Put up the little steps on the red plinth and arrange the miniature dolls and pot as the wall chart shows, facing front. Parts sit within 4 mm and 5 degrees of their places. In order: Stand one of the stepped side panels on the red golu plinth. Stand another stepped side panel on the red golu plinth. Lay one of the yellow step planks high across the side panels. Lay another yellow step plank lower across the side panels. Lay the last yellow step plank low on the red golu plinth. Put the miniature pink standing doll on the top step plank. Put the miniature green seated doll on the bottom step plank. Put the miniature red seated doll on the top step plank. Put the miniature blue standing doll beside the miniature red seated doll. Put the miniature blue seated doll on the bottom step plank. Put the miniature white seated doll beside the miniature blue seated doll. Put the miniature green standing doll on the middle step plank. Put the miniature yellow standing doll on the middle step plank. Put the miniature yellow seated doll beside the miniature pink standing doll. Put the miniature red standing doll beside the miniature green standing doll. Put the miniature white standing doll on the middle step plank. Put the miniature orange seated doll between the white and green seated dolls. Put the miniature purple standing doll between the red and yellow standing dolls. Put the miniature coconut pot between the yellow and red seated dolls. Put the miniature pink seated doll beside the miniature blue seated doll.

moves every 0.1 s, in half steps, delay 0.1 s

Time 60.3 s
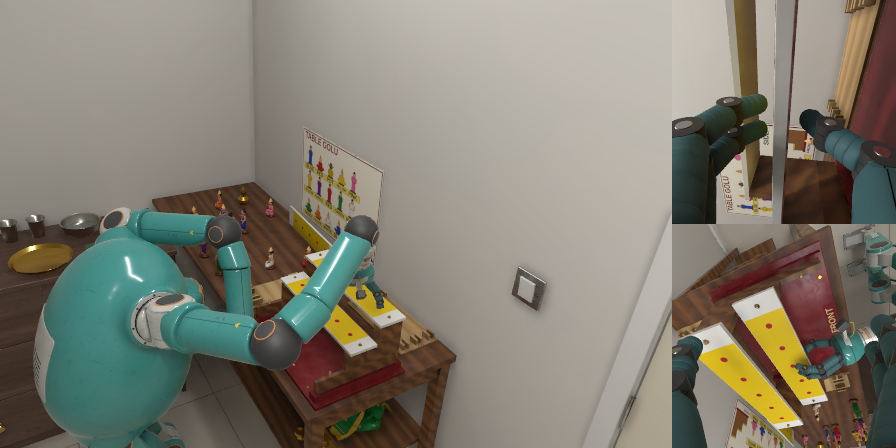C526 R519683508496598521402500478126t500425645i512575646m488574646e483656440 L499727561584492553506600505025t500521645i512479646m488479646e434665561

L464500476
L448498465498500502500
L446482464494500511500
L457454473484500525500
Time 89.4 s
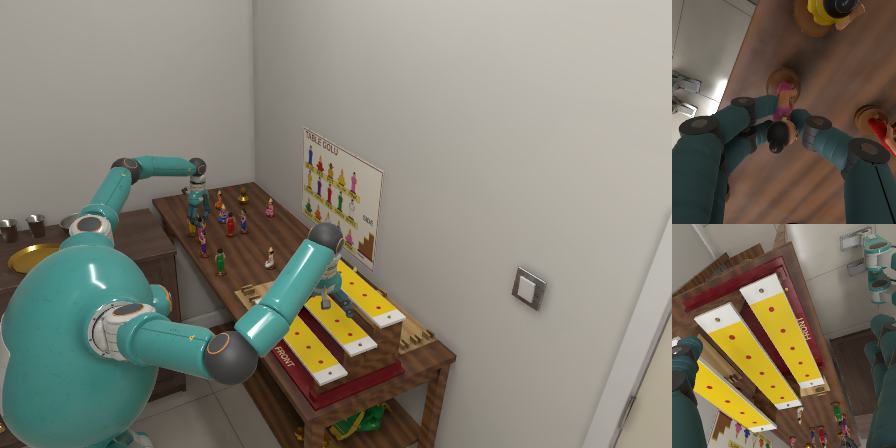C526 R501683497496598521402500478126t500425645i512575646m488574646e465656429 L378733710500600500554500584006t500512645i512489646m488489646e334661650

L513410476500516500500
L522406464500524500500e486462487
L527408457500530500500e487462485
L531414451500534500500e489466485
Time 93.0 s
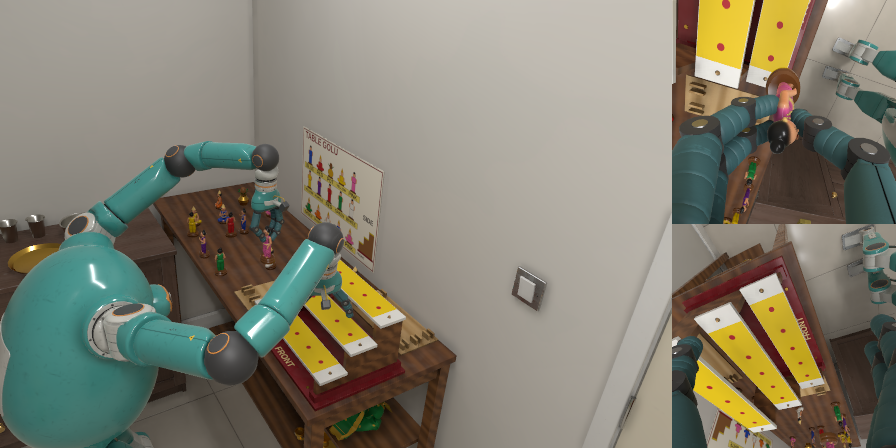C526 R501683498496598521402500478126t500425645i512575646m488574646e465656429 L460675576500600500432500426006t500512645i512489646m488489646e395633607

B501500500
B506496496
B514490489
B524483482
B534476475
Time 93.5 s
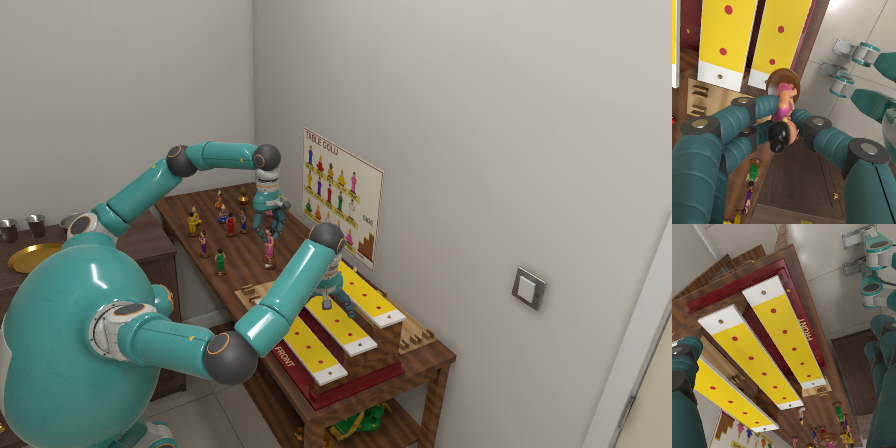C526 R503682496497598521402501479126t500425645i512575646m488574646e467656427 L463674575501600500431500427006t500512645i512489646m488489646e399633607

B541470470
B545467466
B547465465
B548465464
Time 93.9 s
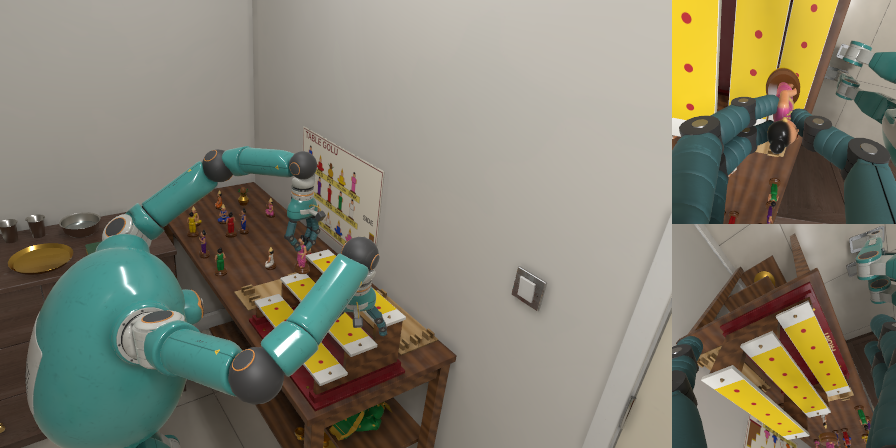C526 R522683482498598521401501488126t500425645i512575646m488574646e479656417 L490675564500600500425500434006t500512645i512489646m488489646e428633601

B545467466
B541470469
B534475474
B526481480
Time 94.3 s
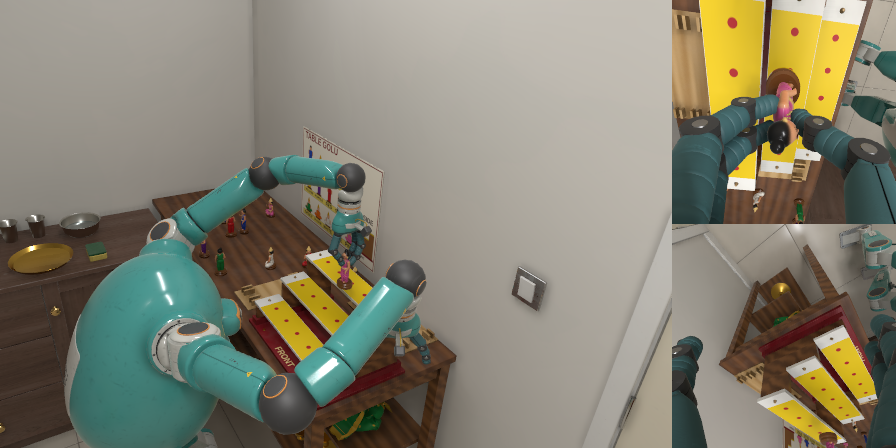C526 R545683461500598521400500499126t500425645i512575646m488574646e495656400 L522675546500600500418500442006t500512645i512489646m488489646e466633590

Li500507498m500510496 B516489488
B506496495
hold
hold
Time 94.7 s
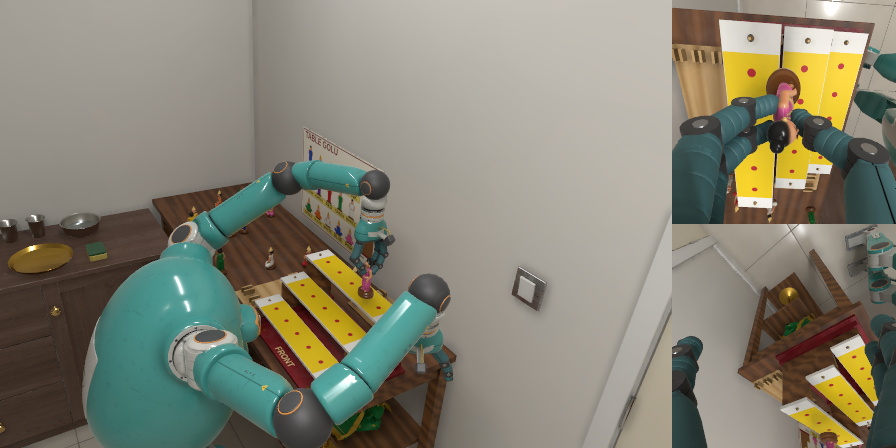C526 R550683454501598521400500502126t500425645i512575646m488574646e498656397 L530675540500600500416500445006t500512645i512489647m488489646e474633587

hold
hold
hold
hold
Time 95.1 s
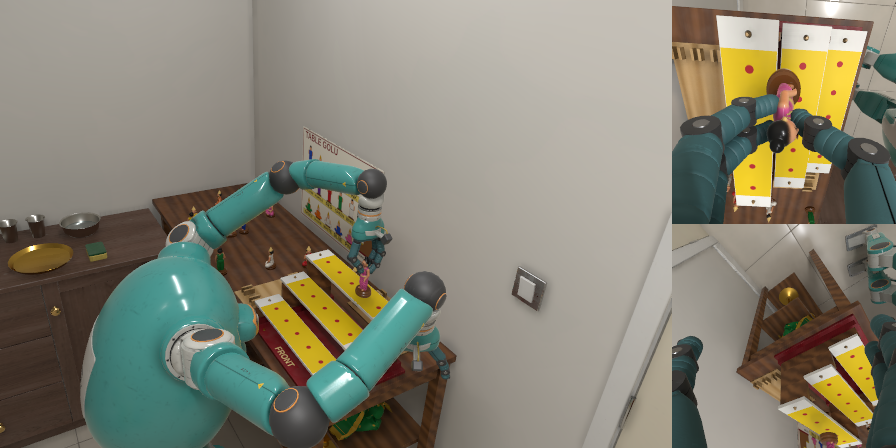C526 R549683455501598521400500502126t500425645i512575646m488574646e497656397 L529675541500600500416500445006t500512645i512489647m488489646e473633587

hold
hold
hold
L509508504
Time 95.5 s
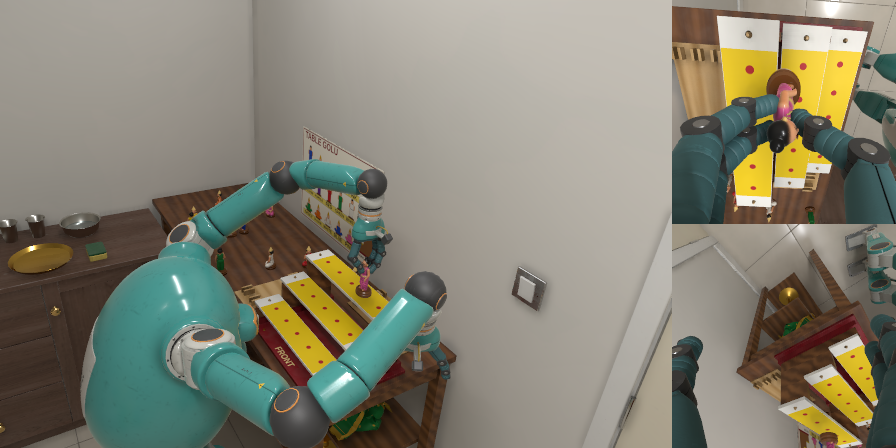C526 R549683455501598521400500502126t500425645i512575646m488574646e497656397 L529675541500600500416500445006t500512645i512489647m488489646e473633587

L518518510
L533532517500502502500
L543540521
L543544521502502502500
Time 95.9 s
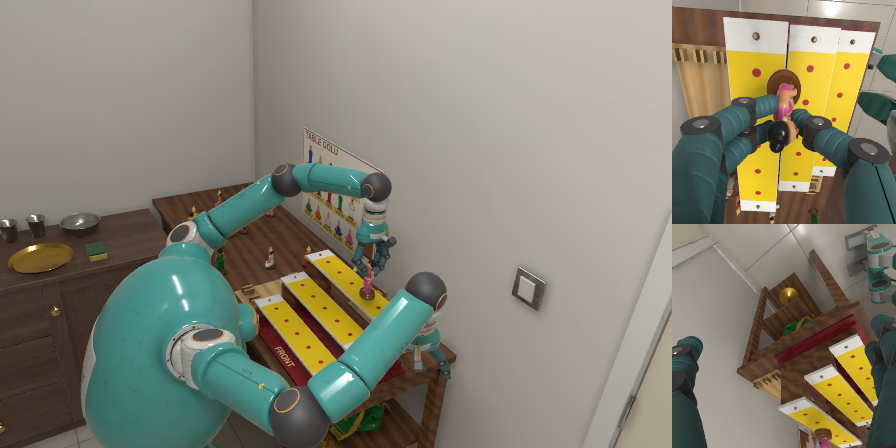C526 R549683455501598521400501502126t500425645i512575646m488574646e497656397 L533678543499600500416499446006t500512645i512489647m488489646e475636587

L537538518
L524534511500502500500
L511528504
L504522503t500490496i500507497m500511495
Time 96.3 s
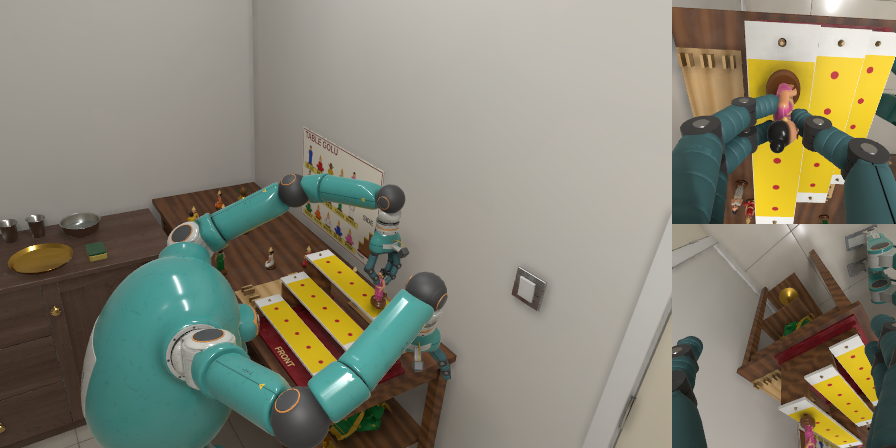C526 R549683455501598521400500502126t500425645i512575646m488574646e497656397 L541687546498600500415498447006t500512645i512489647m488489646e479642585

L500516500
L500508500
hold
hold
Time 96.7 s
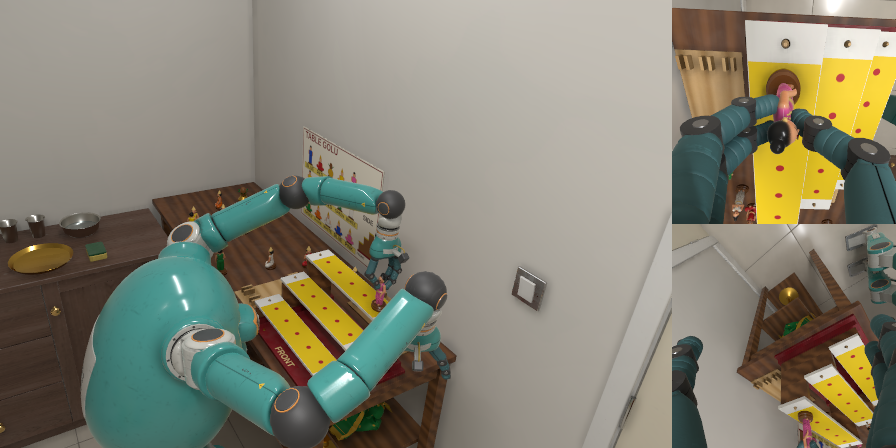C526 R549683455501598521400501502126t500425645i512575646m488574646e497656397 L541690547499600500415499447006t500512645i512489647m488490646e480644586

hold
Lt500495498i500503499m500505498
Lt500500501i500501500m500501500
Lt500502500i500499500m500499500
Lt500503500i500497500m500497500
Lt500504499i500496500m500496500
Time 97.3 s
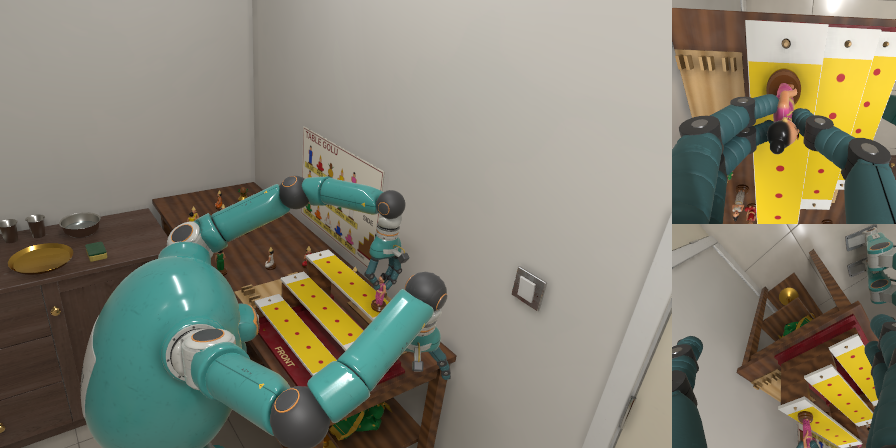C526 R549683455501598521400500502126t500425645i512575646m488574646e497656397 L541691547498600500415499447010t500515646i512488647m488488646e480644586

Lt500508500i500492500m500491500
Lt500509500i500491500m500490500
hold
L500500500t500503500
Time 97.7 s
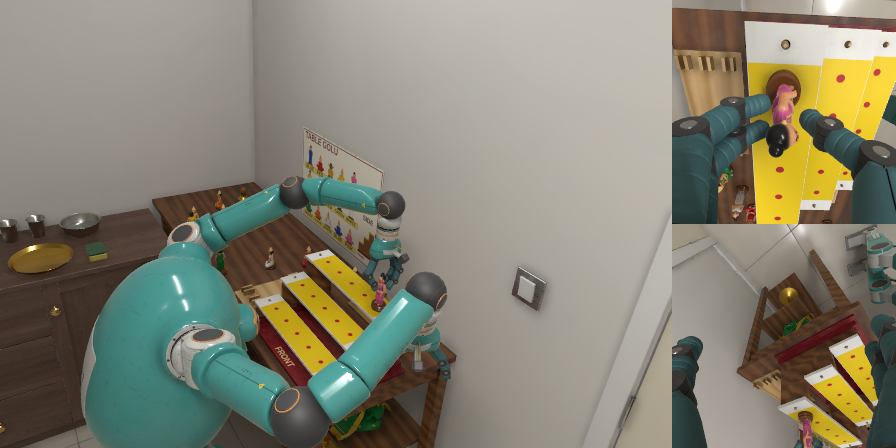C526 R549683455501598521400501502126t500425645i512575646m488574646e497656397 L541691547498600500415499447027t500523646i512479647m488479646e480644586

Li500498500
L500494500
L500480500
L498458500
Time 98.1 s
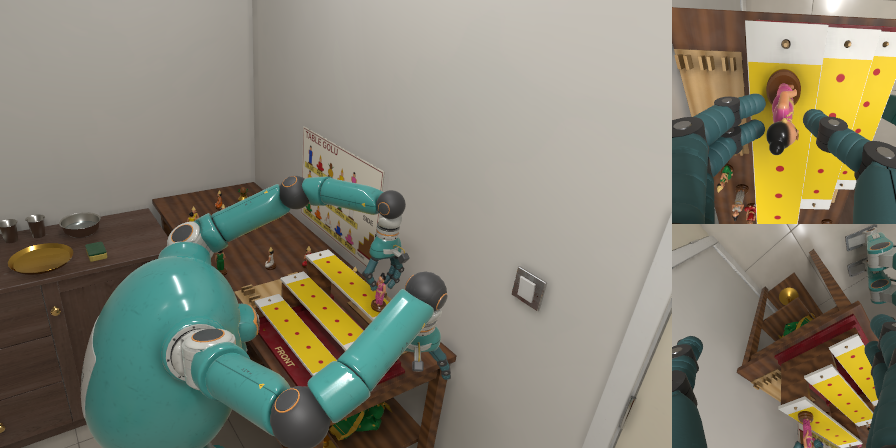C526 R549683455501598521400500502126t500425645i512575646m488574646e497656397 L541689547498600500415499447030t500524646i512477647m488477646e480643586

L498440498
L499442504500496500500
L499460512500488500500
L496486528500474500500
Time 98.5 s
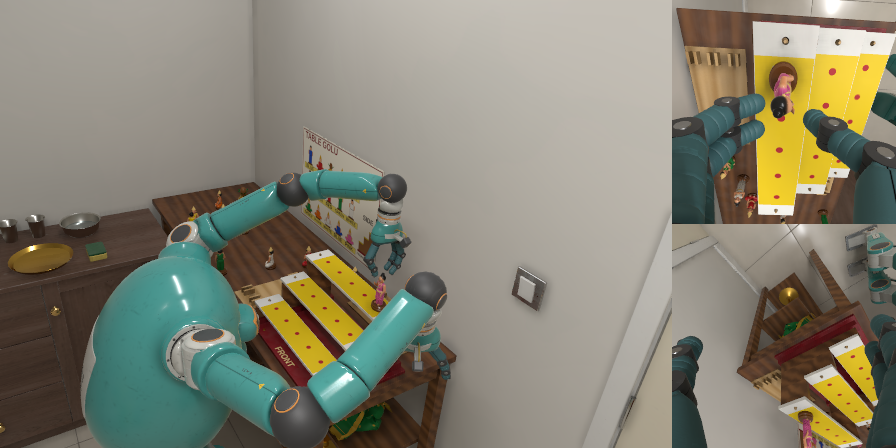C526 R549683455501598521400501502126t500425645i512575646m488574646e497656397 L541678548498600500418499443030t500524646i512477647m488477646e478639582

L494512546500460500500
L493526562500448500500e482500556
L492532568500440500500e477498559
L492532568500438500500
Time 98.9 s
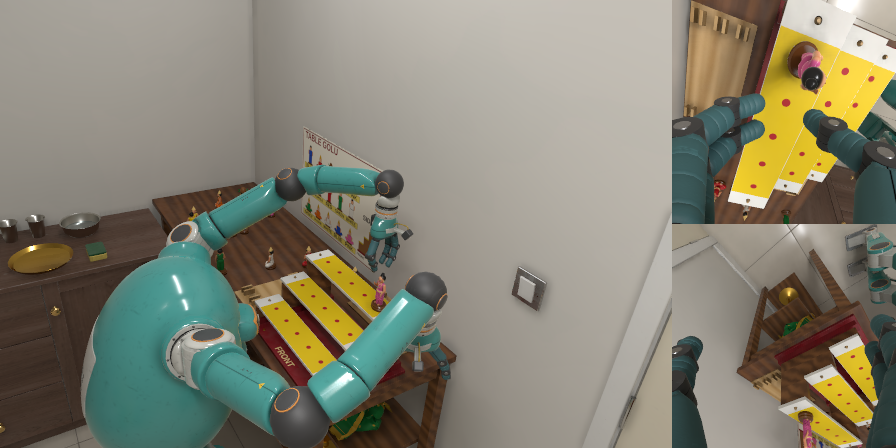C526 R549682455501598521400501502126t500425645i512575646m488574646e497655397 L540681560499600500444499417030t500524646i512477647m488477646e475638592

L492538568500438500500
L492528568500438498500
L491534570500438500500
L492534568500438500500
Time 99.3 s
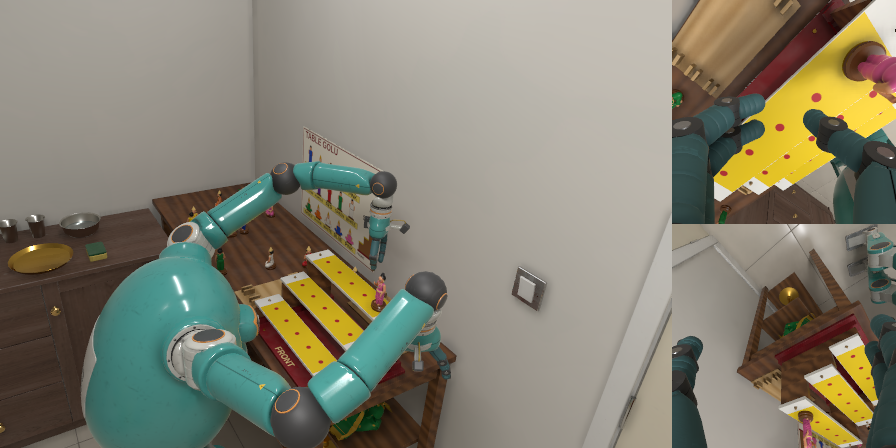C526 R549683455501598521400501502126t500425645i512575646m488574646e497656397 L538688573499600499481499402030t500524646i512477647m488477646e471640601

L492534568500438500500
L492534568500438500500
L491534570500438500500e477506534
L491534570500438498500e477504532
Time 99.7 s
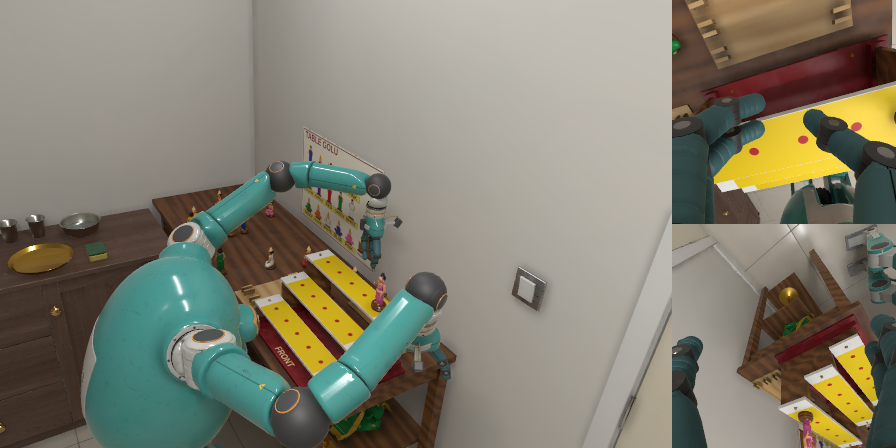C526 R549683455501598521400500502126t500425645i512575646m488574646e497656397 L536697590499600499533499406030t500524646i512477647m488477646e465643612

L492530568500438498500e477506530
L492536568500438500500e484512527
L492530568500438500500
L492536568500438500500
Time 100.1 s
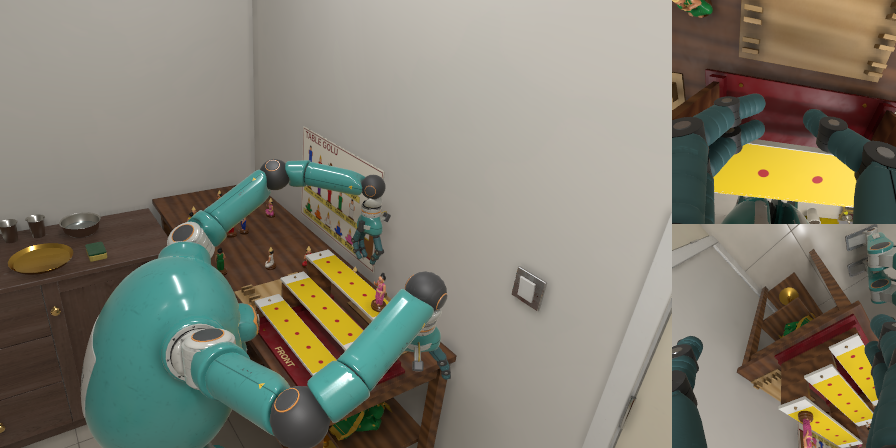C526 R549683455501598521400500502126t500425645i512575646m488574646e497656397 L535704605500600499573499431030t500524646i512477647m488477646e461644619

L492532568500438500500
L492532568500438500500
L491534570500438500500
L492534568500438500500
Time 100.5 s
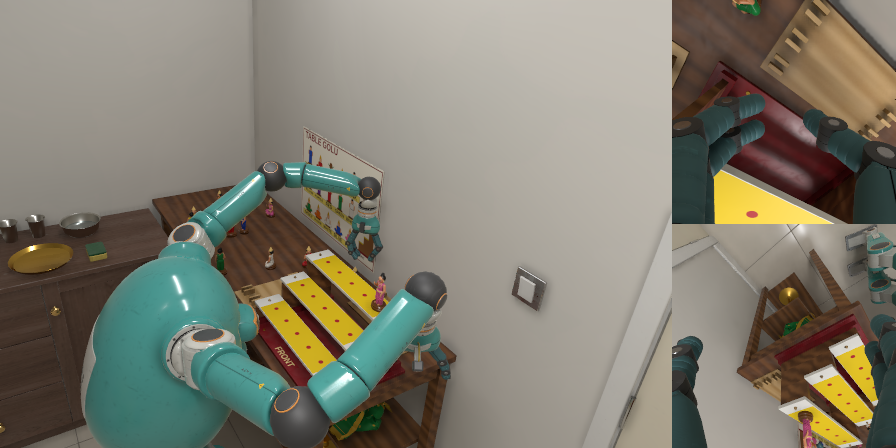C526 R549683455501598521400501502126t500425645i512575646m488574646e497656397 L533711619500600499596500472030t500524646i512477647m488477646e458648623

L492534568502438500500
L492532568502438500500e494512509
L492532568500438500500e498514508
L492532566500440500500
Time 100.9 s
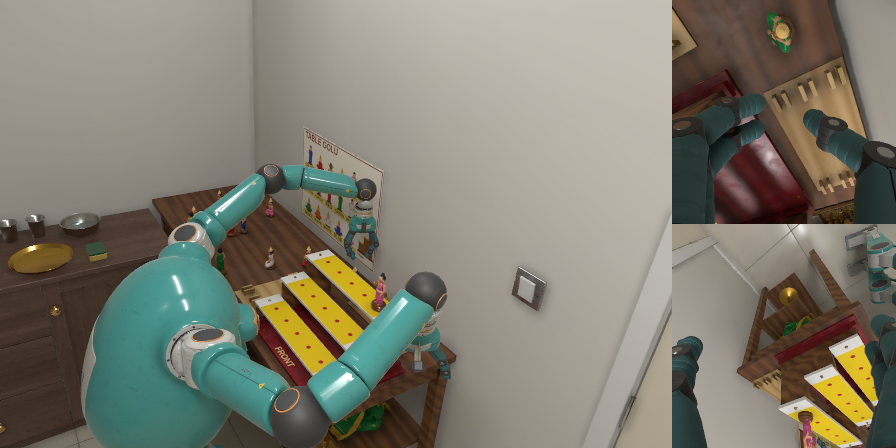C526 R549683455501598521400501502126t500425645i512575646m488574646e497656397 L531718633500600500599500513030t500524646i512477647m488477646e457651625

L493532564500442500500
L493524552500452500500
L495516534500468500500
L498510518502484500500
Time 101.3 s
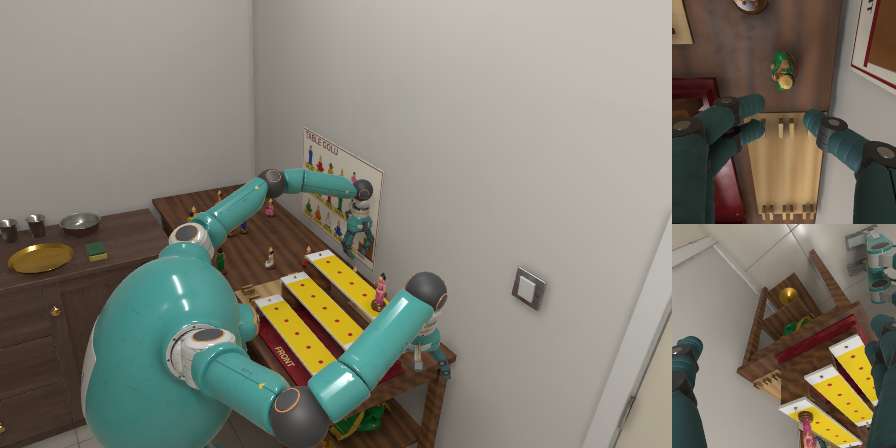C526 R549683455501598521400500502126t500425645i512575646m488574646e497656397 L530724646500600499586501552030t500524646i512477647m488477646e458656627

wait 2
L500500500500500500500
hold
L500506500t500503500i500497500m500497501
L500516498
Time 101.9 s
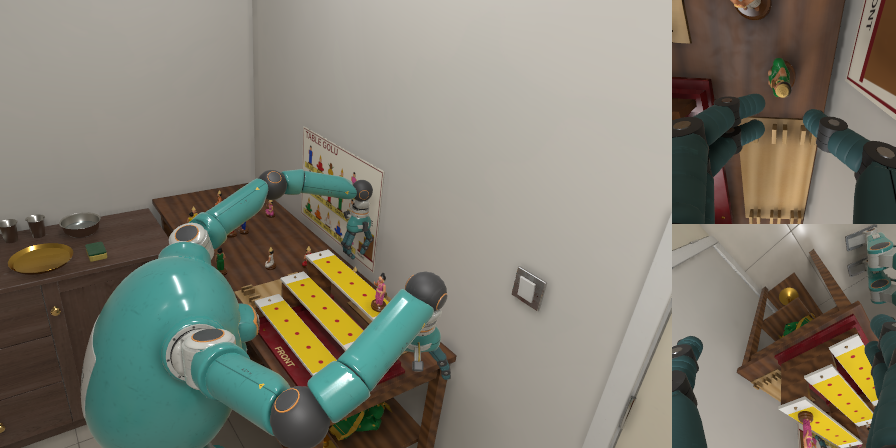C526 R549683455501598521400500502126t500425645i512575646m488574646e497656397 L530725646500600500584500554030t500524646i512477647m488477646e458656627

L500534498500498500500m500497500
L498552498m500499500
L498560498500498500500
L500558498
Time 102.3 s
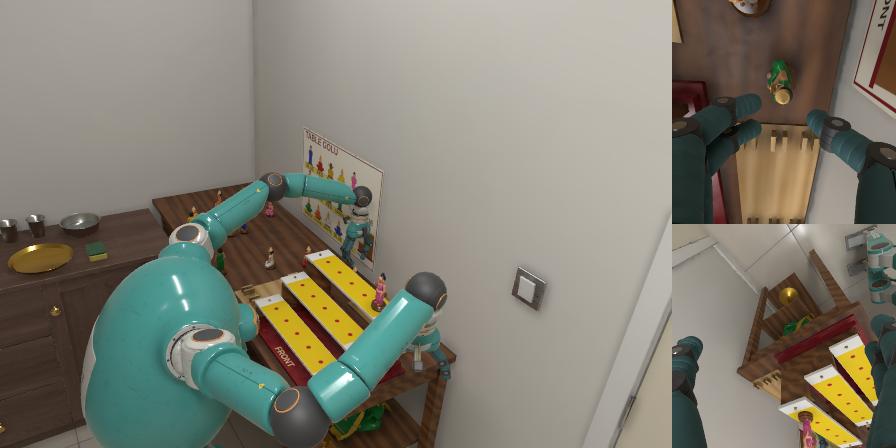C526 R549683455501598521400500502126t500425645i512575646m488574646e497656397 L529733646500600500584500555036t500527646i512474647m488474647e459660628

L500554498
L500554500
L500548502
L500536500
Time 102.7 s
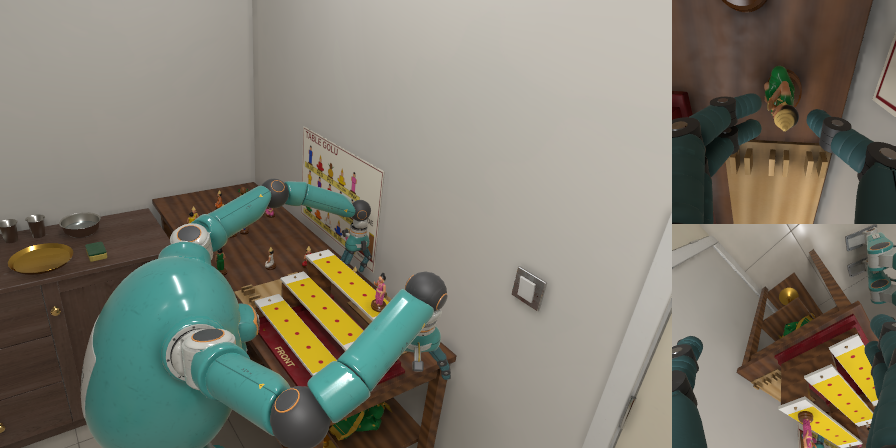C526 R549683455501598521400500502126t500425645i512575646m488574646e497656397 L529745646499600500583501555036t500527646i512474647m488474647e460666629

L502522500
hold
L500502500
hold
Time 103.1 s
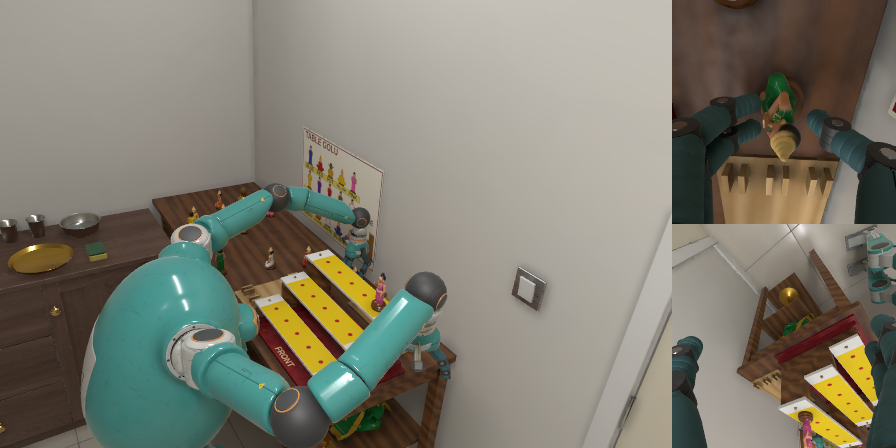C526 R549683455501598521400500502126t500425645i512575646m488574646e497656397 L530749646500600500583500555036t500527646i512474647m488474647e461668629

hold
Lt500494500i500506500m500506500
hold
Lt500494500
Lt500494500i500506500m500506500
